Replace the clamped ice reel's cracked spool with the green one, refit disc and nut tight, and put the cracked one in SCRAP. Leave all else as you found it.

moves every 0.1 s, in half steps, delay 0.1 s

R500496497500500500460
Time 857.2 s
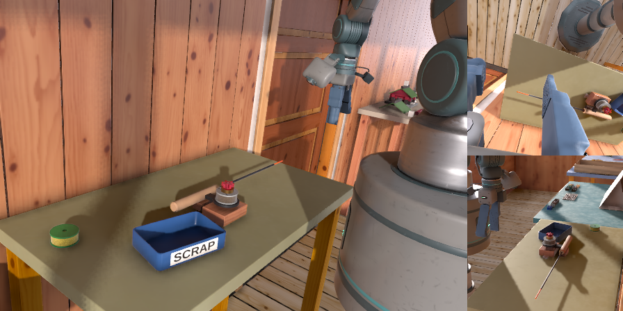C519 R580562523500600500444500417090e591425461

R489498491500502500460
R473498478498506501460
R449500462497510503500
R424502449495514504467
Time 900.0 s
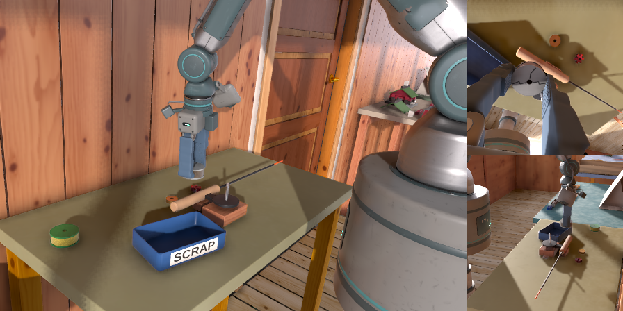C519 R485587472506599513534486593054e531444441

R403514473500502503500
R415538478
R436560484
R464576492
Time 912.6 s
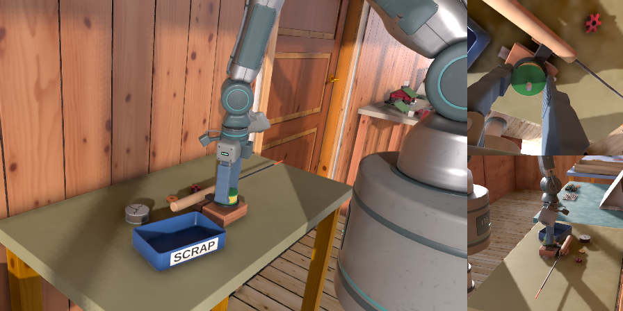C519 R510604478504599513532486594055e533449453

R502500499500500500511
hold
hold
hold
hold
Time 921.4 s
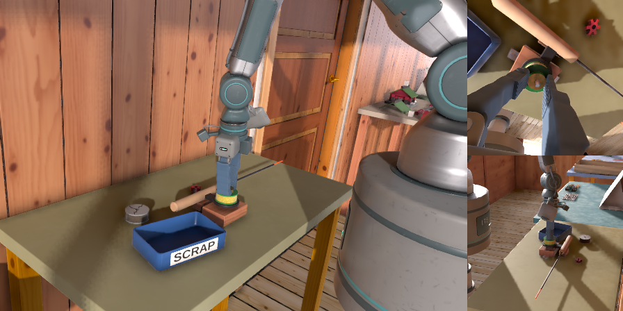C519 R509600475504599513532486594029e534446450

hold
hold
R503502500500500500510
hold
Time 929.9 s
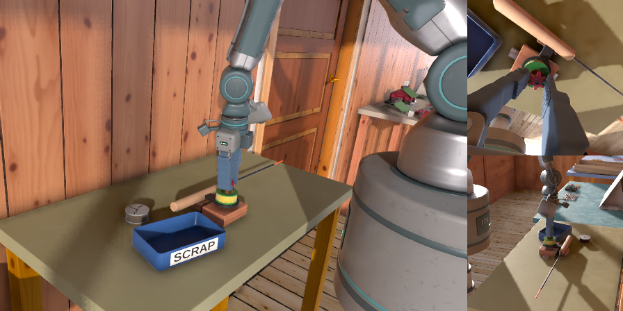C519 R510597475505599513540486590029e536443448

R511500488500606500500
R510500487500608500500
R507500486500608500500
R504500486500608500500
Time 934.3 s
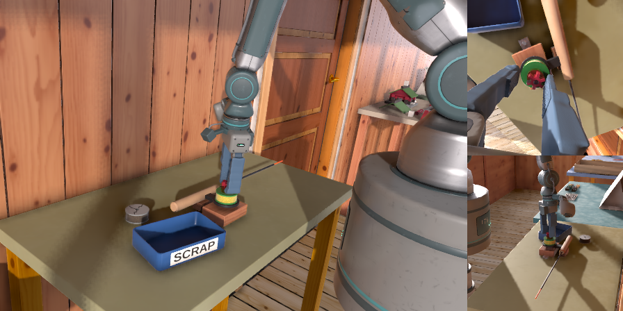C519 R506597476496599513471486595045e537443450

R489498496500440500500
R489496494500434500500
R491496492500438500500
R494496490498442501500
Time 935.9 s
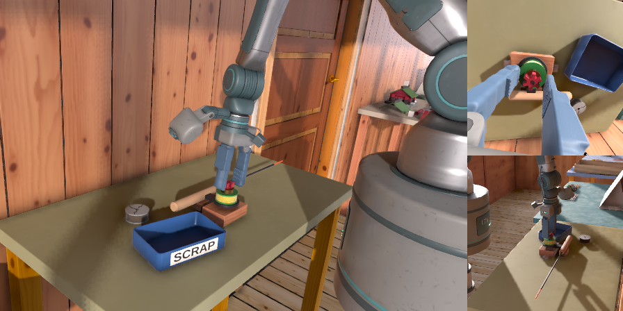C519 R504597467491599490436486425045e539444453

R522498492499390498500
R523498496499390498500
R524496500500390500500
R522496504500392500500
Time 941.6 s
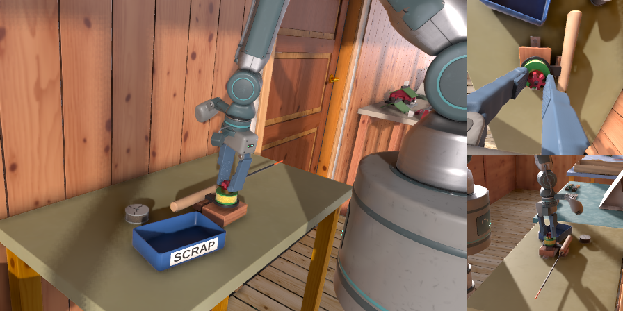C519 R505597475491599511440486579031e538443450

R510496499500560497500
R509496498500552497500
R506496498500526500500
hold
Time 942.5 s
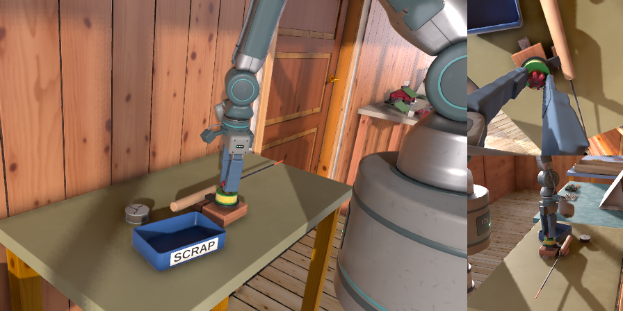C519 R507597476496599514475486596030e537443449

hold
hold
hold
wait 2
R501496502500494500500
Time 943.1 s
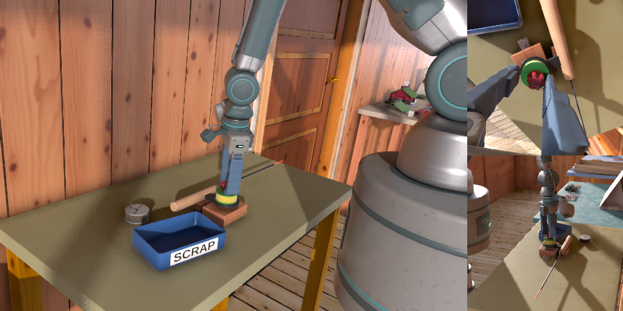C519 R507597476496599514475486596045e537443449

R497496505499482498500
R491496502497460500500
R489498496498438501500
R491496492501432502500
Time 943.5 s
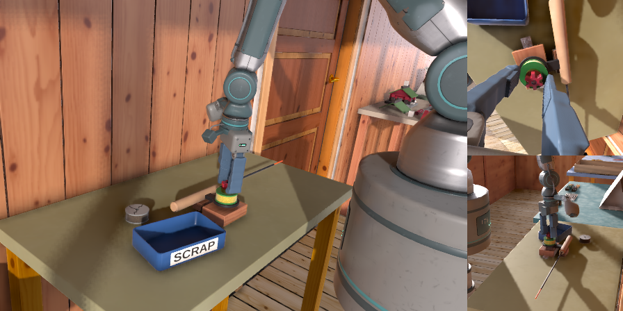C519 R505597476494599512455487588045e537443450

R492496491500438500500
R494498490498442501500
R494498490498444501500
R497498490500444500500
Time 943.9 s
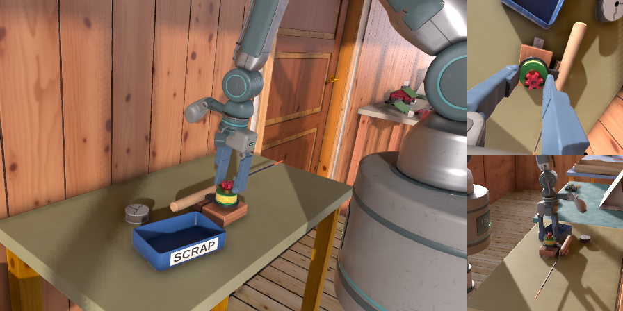C519 R503597475489599508420486558045e538443451

R497496487500442500500
R497496487498440501500
R497496487498438501500
R500496484498428501500
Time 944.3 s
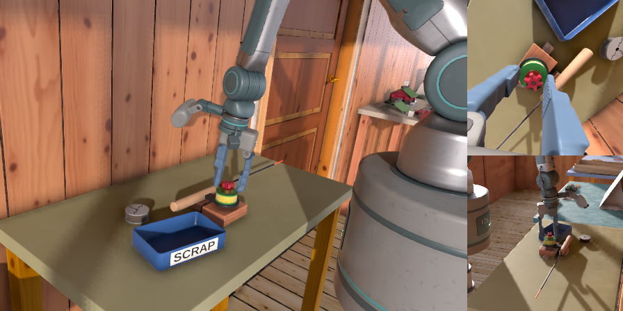C519 R502597472487599503403486519045e538443452

R503496482498414501500
R504496480498402501500
R509496479498394501500
R514496483498392501500
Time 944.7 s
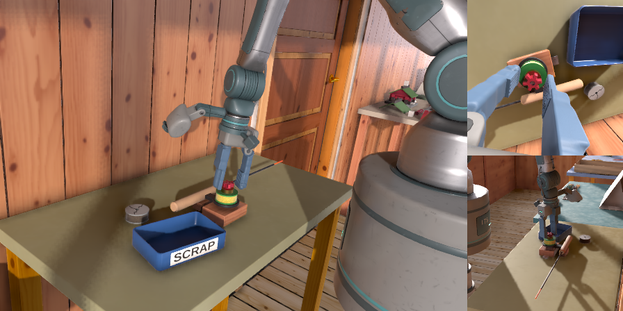C519 R503597469488599494412486454045e539444453

R518496484500392500500
R521498487500392500500
R522498492499392498500
R524498498499392498500
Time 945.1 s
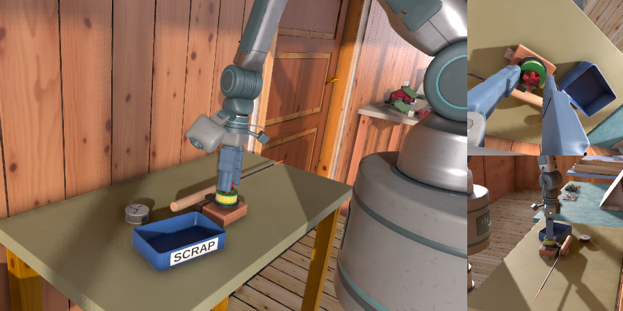C519 R506597466495599487465486407045e539444453

R524496500498392501500
R522496504498392501500
R519496510500394500500
R517498514502394499500
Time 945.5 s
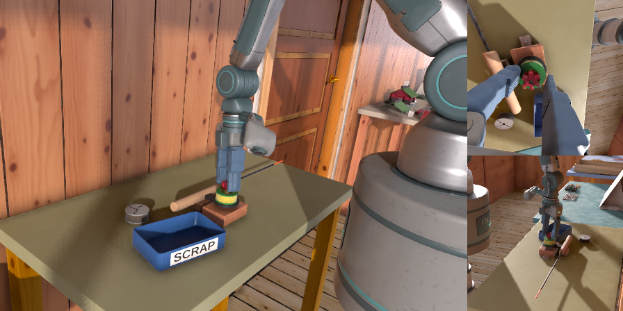C519 R511597466507599488554486417045e538445453

R514498517502392499500
R510496518500392500500
R509496519500394500500
R504498520502394499500
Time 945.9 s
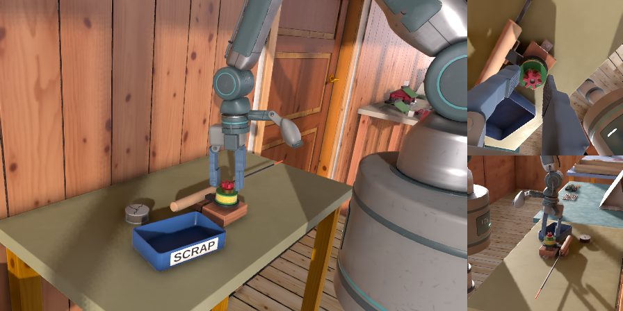C519 R514597470513599497598487483045e537445452

R497498521502392499500
R493496519500392500500
R490496516501394502500
R488496513501398502500
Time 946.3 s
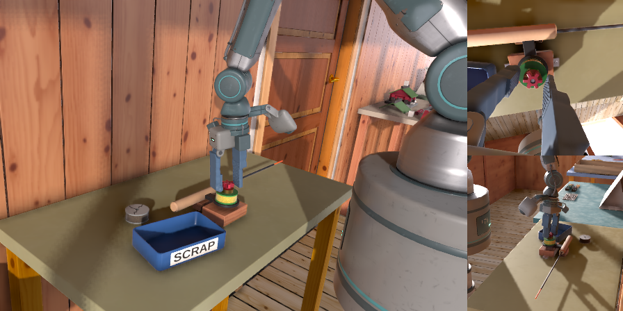C519 R513597475511599508578486561045e536445450

R485496510500404500495
R487496503501430502500
R492498494501466502460
R498496491500490500460
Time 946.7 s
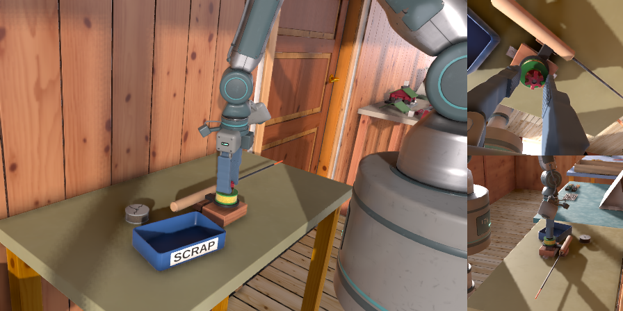C519 R510597476504599513529486595035e536444450

R500496497500498500469
hold
hold
hold
R505494496498528501500
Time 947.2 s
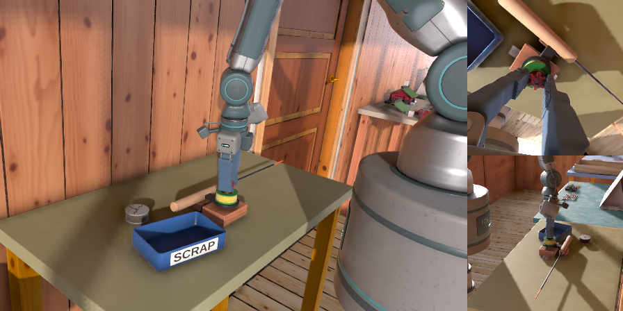C519 R509598475504599514527486595029e536444449

R508494493498556501500
R511494491500578500500
R511494488501592502500
R510494487501598502500
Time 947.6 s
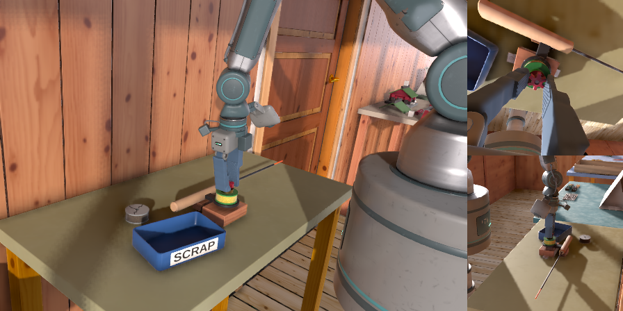C519 R510598475509599511559486579029e535444449

R508494488500600500500
R507494486500600500500
R504494486502598499500
R501494486502598499500
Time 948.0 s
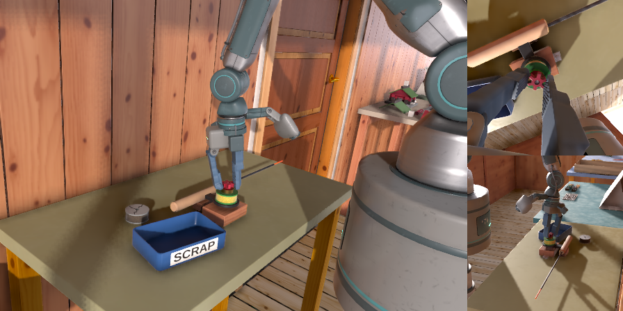C519 R512598472514599502598486516029e535445451

R501494486502598499500
R498494486502598499500
R497494487502598499500
R495494488502598499500
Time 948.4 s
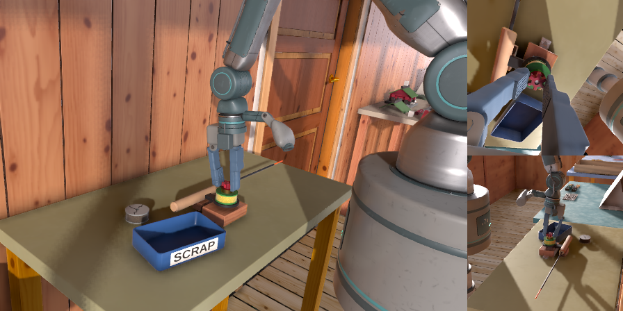C519 R511598469511599492582486445029e536446453

R495494491500598497500
R493494492500598497500
R493494495500592497500
R496494495500574497500
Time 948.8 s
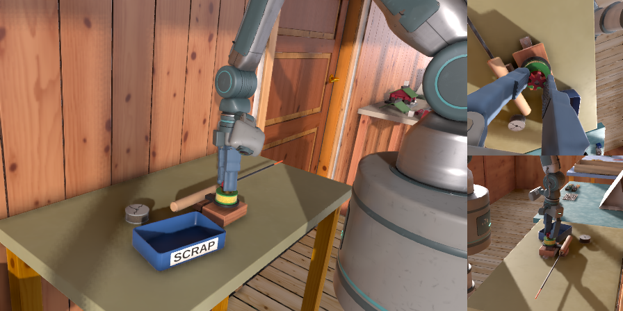C519 R508598468502599486522486403029e538445454

R499494496500554497500
R502494496499542498500
R502494496499534498500
R505494496499518498500
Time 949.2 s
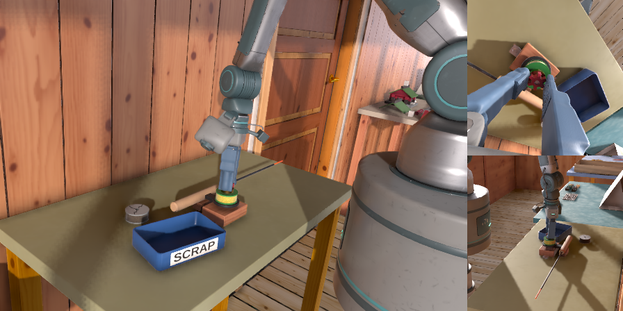C519 R506598468496599487477486404029e539445455

hold
R506494495499500498500
hold
hold
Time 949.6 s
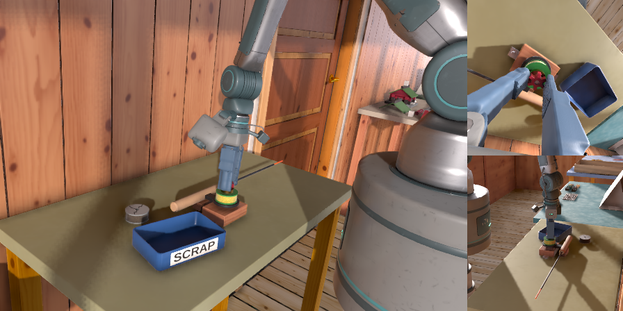C519 R506598468495599487468486406029e539445455

R505494496499520498500
R500494497499542498500
R499494498499558498500
R500494500499566498500
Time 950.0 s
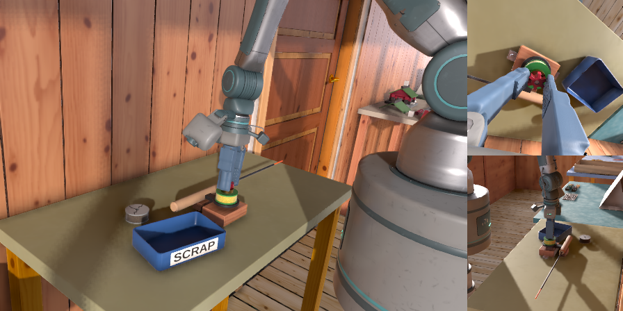C519 R505598468493599488453486413029e539445455

R502494499499556498500
R503494497499542498500
R503494497499534498500
R505494496499528498500
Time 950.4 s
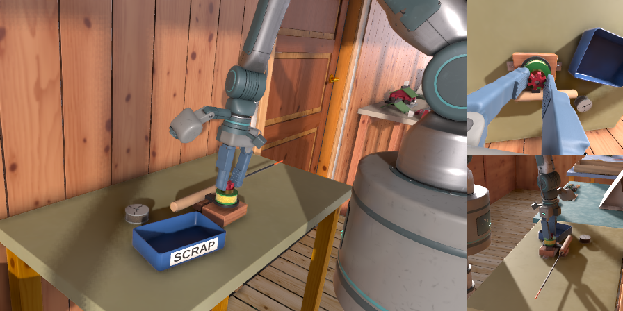C519 R504598470488599492421486440029e540444454

R503494495499516498500
R505494493
R506494492499500498500
hold
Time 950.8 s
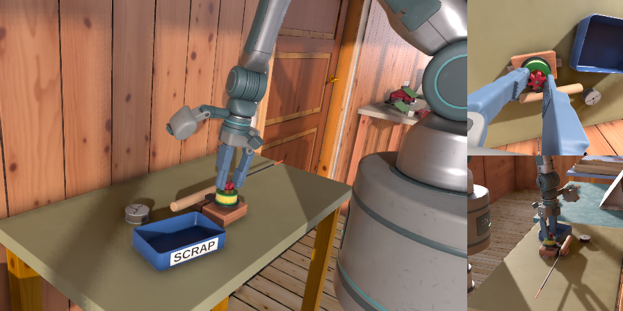C519 R504598470487599494414486452029e540444454

hold
R503494495499520498500
R503494497499544498500
R503494500499558498500
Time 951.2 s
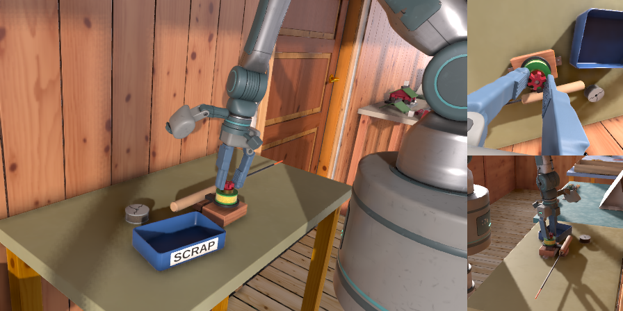C519 R504598471487599495409486462029e540444454

R503494500499564498500
R504494499499558498500
R504494499499544498500
R505494496499536498500
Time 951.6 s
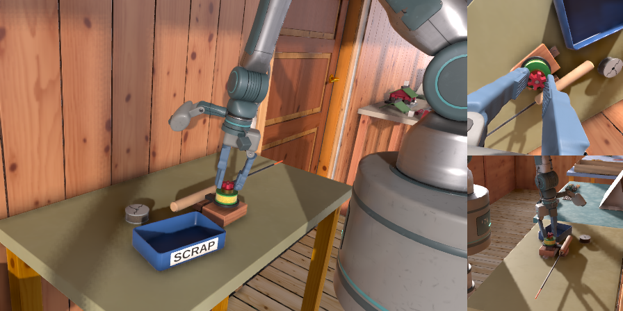C519 R504598472486599500401486500029e539443453

R505494496499532498500
R503494495500522500500
hold
hold
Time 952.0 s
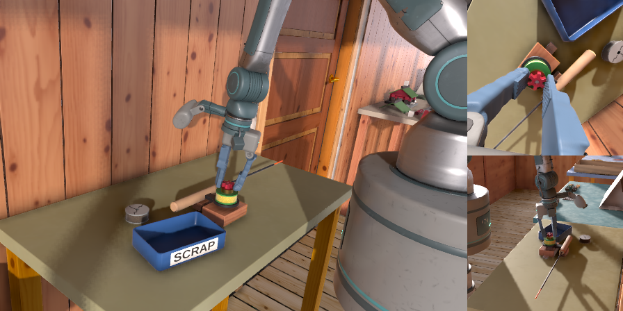C519 R504598473486599503403486520029e539443452

hold
hold
R505494496500524500500
R506494498500546500500
R507494499500554500500
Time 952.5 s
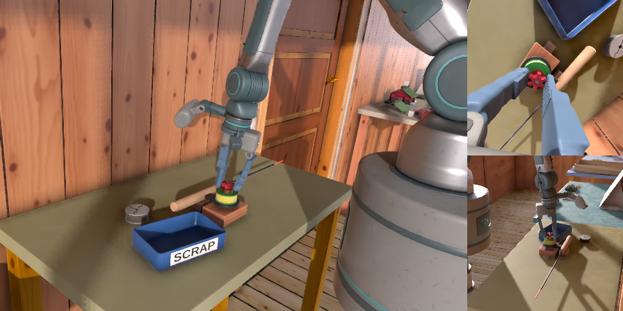C519 R504598473487599504404486526029e539443452

R507494499500552500500
R507494499500552500500
R507494499500550500500
R507494499501546502500
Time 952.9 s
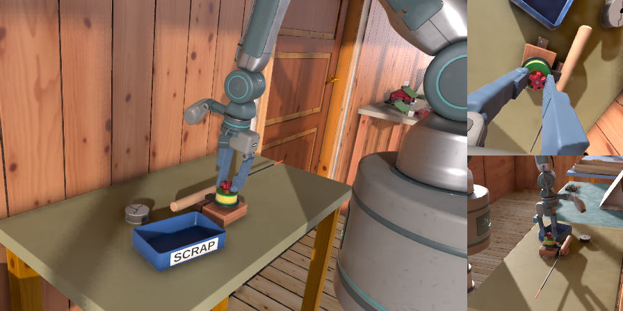C519 R505598474490599509422487561029e538443451

R507494499501544502500
R507494499501540502500
R507494499500528500500
hold
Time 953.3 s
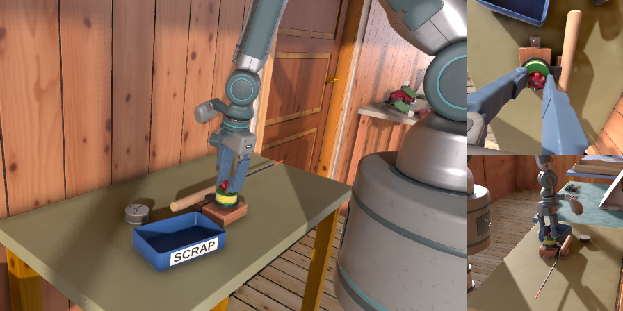C519 R505598475492599511439486578030e537443450

hold
hold
hold
R507494496498504501510
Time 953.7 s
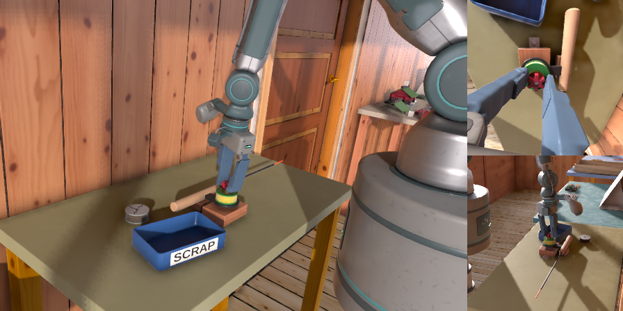C519 R505598475492599511441486579030e537443450

hold
hold
hold
hold
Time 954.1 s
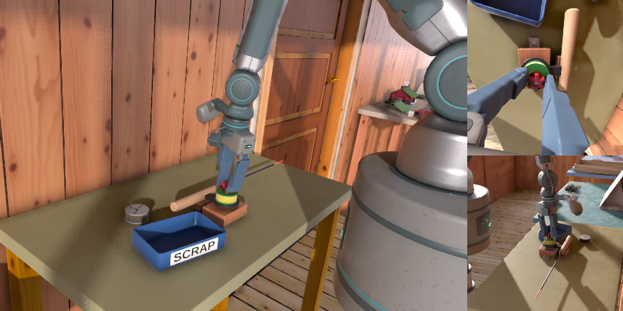C519 R505598475492599511441486580034e537443450

R507496496
hold
hold
R506490498
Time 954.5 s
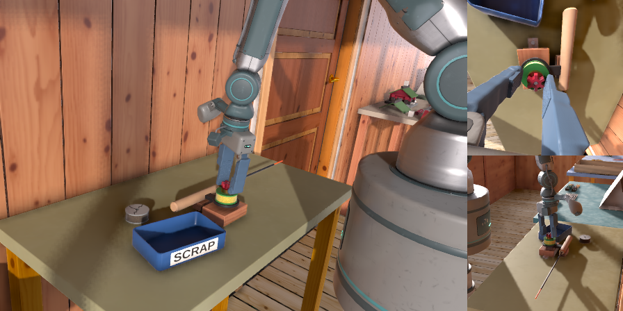C519 R505598475491599511443486581040e538443450

R504482499
R504470499
R495466497500492500526
R460470484500466500500
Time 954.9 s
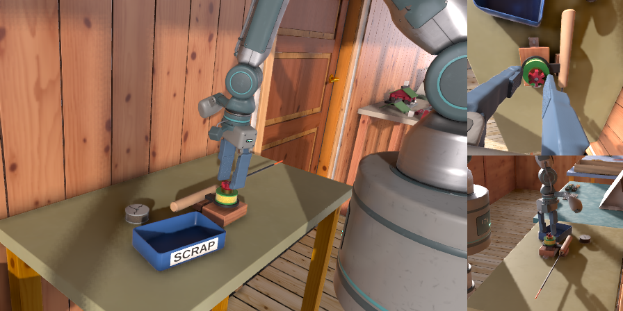C519 R505593475492599511442486580040e540441449

R424478470500438500500
R406488462500422500500
R401496459500416500500
R400496457498412501500
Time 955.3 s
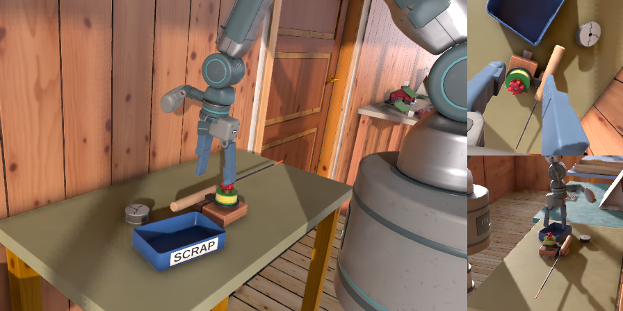C519 R489590469488599507412487545066e537440444

R401498456497412503500
R402498457498414504500
R404502459500414503500
R409514462498420501500
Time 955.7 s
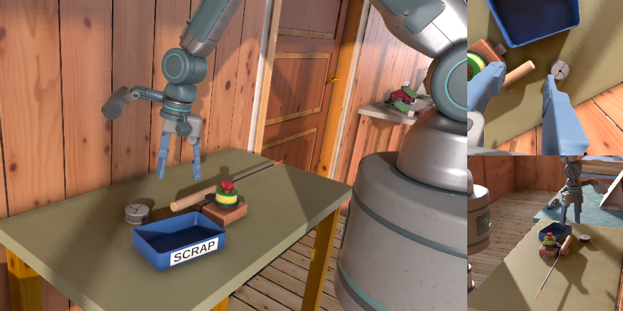C519 R467590459487599498403487482066e528447440

R422532467498430501500
R444550477497450503500
R466560485497468503500
R483556493500482503500
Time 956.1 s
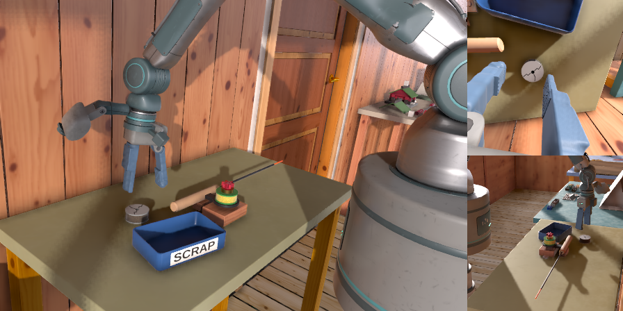C519 R451599453490599491421487440066e518460438

R496544498
R503522500
hold
R503496500500500500500
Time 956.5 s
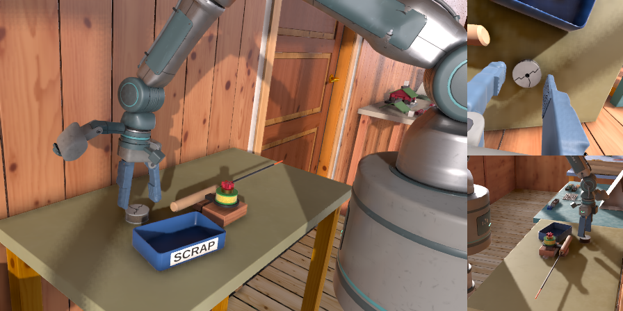C519 R449607452490599491425486436066e513468439

hold
hold
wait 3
R503496503
hold
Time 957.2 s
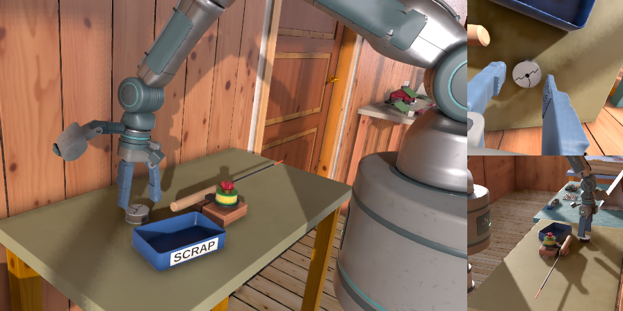C519 R449607452490599491424486436066e513468439

hold
hold
R503506503
R501518504
R501528504
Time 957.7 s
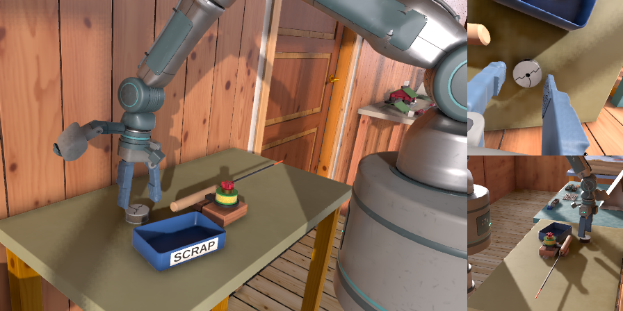C519 R449608452490599491425487436066e513469439

R504530505
R504522505500500503500
R505510503
hold
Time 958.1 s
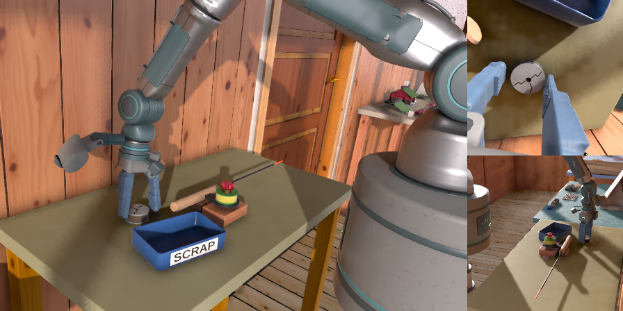C519 R449614453490599491425486436066e511474440

hold
hold
R501496502500500500483
hold
hold
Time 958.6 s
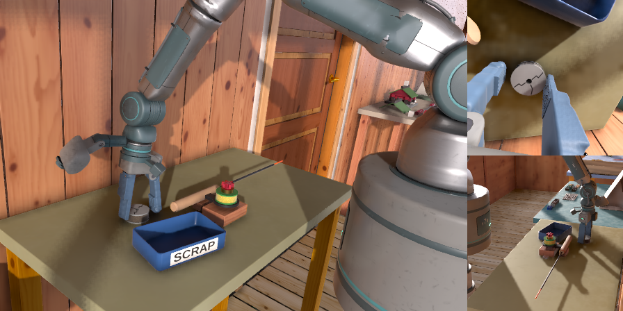C519 R450615454489599491425486436066e511474440

hold
hold
hold
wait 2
R503476500
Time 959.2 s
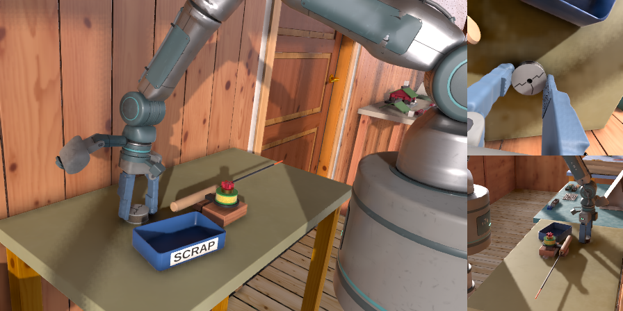C519 R449615454489599491425486436054e511474441

R504454499
R513426491
R526410478
R546418458
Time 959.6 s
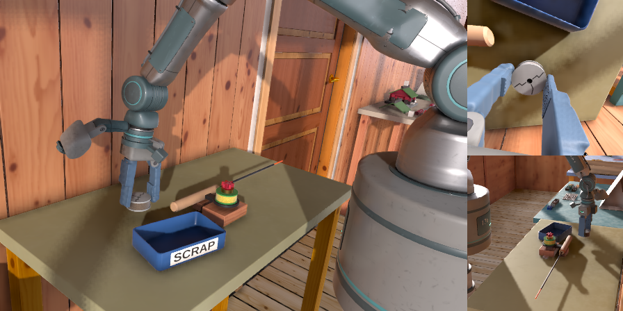C519 R451604452488599491425485436054e514467439

R561444439
R573470429
R576488426
R573502429
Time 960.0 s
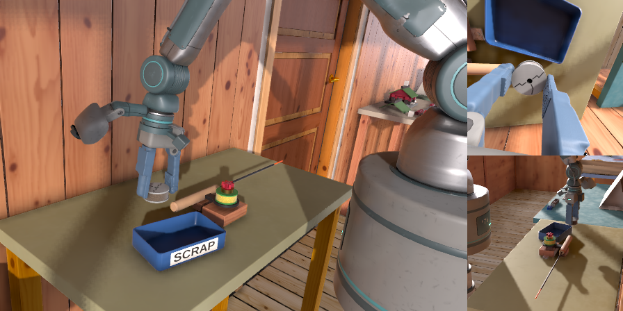C519 R465594439488599491425486436054e522451432

R567508434
R552516453
R532520473
R516514488
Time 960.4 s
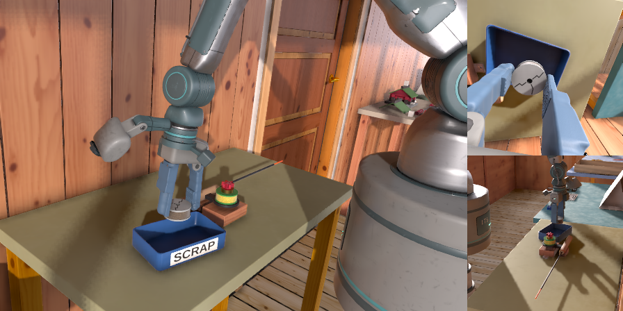C519 R477597427489599491425486436054e525446425

hold
R503496500
hold
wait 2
R501510502
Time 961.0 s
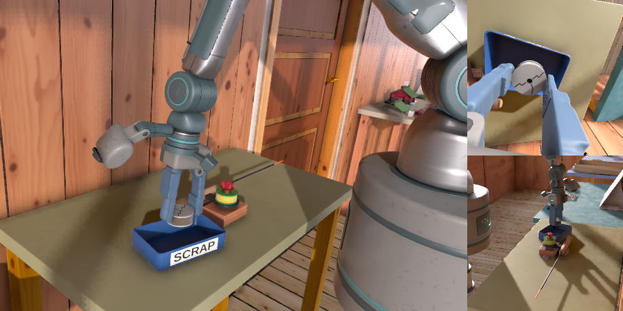C519 R478598426489599491425486436054e524447424

R501526502
R500546500
R502558499
R503550500
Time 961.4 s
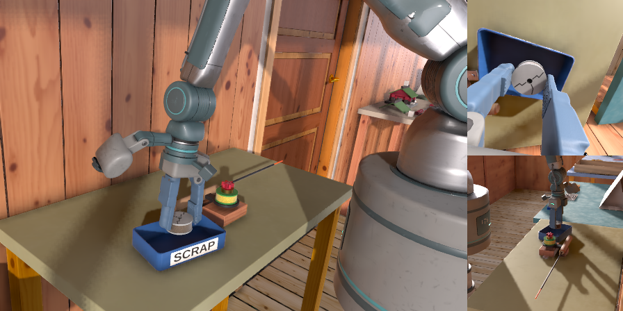C519 R477605426489599491425486436054e520452425

R503532500
R503518500
R503512500
hold
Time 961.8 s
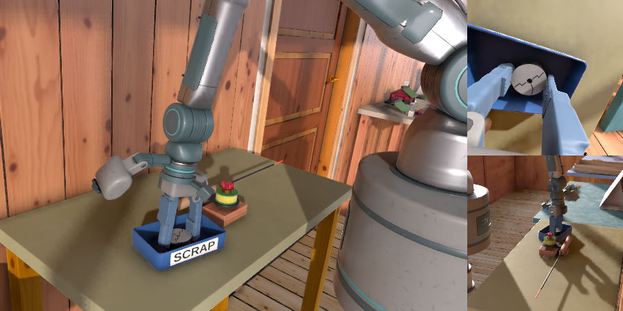C519 R477614426489599491425486436054e515459426

hold
R503502500500500500512
hold
hold
